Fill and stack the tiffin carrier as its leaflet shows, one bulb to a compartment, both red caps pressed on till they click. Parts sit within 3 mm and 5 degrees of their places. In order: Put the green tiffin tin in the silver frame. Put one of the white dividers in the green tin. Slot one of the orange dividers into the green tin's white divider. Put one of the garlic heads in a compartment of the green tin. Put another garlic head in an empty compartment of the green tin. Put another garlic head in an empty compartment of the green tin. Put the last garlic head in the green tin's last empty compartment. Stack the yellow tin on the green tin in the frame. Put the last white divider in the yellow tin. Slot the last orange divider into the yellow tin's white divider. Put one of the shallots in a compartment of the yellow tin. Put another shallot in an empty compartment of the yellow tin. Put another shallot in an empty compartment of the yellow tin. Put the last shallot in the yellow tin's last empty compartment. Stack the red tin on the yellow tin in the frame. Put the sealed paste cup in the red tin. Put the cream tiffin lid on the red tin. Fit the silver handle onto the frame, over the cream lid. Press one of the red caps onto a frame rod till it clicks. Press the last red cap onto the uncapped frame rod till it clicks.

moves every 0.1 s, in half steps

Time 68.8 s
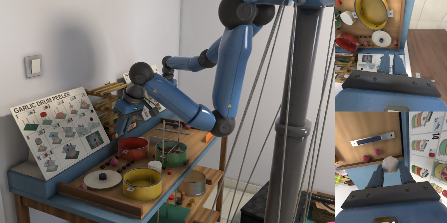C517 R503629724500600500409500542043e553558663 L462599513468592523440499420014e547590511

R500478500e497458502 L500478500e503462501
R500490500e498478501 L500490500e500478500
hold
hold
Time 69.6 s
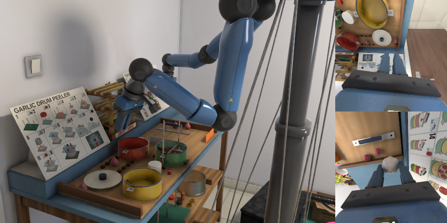C517 R503627723500600500409500542043e553552663 L462598513468592523440499420014e548585511

R492502467500494500500 L513522505496514498500
R485504440501488502500 L525538512491528497500
R481506413501482502500 L536552517485540493516
R481510394500476500500 L540560519484550491500
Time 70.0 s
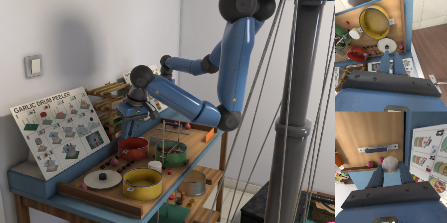C517 R500628708499600501405499531043e556562653 L468607516478595522422496438014e552586512

R480514383500472500500 L542566519485556493500
R482518379499472498500 L546572521488556496500
R485520377498474497500 L551580525489554498500
R488520377495476496500 L554580526492554498500
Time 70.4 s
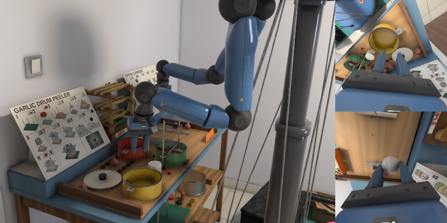C517 R496631680501600501401501511043e561573637 L478623522490597520403495476030e561585512

R492522379494478495500 L554574521492556498500
R494524378494478495500 L551570518493556497500
R495526377494478495500 L549566518495554496500
R496526379495478496500 L541562513498546497500
